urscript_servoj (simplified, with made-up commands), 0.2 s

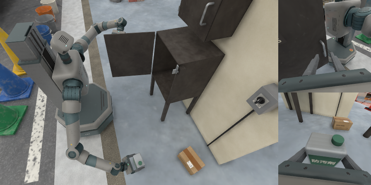R joints -18 40 18 73 -80 39 -73, 481 -633 133, 79 19 -58, 23 -97 0, 110. L joints 75 70 -54 107 -33 97 -68, 409 292 676, -40 -72 -57, -87 48 1, 50. Torso joints 207. Camera 416 -891 1522, 11 58 -80, 98 -19 1
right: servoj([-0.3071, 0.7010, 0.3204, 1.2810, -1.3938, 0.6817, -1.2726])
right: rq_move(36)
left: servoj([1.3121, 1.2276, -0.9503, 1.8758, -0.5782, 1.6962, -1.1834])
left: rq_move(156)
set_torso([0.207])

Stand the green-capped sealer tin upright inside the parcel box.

right: servoj([-0.3962, 0.7692, 0.2889, 1.5075, -1.5161, 0.5874, -0.9983])
right: rq_move(56)
left: servoj([1.3089, 1.2298, -0.9508, 1.8771, -0.5794, 1.6945, -1.1873])
set_torso([0.208])
